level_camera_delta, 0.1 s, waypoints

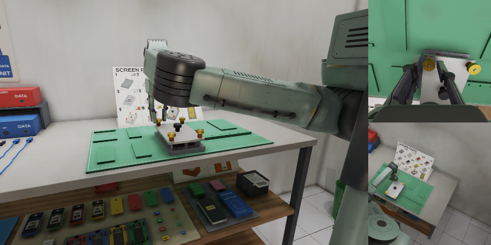R -95 198 750, 0 100 0, 89 0 46, 31. Base. Camera 284, 0 28 96, 100 -1 0

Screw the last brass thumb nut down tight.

R500500500499467500501 B500500500
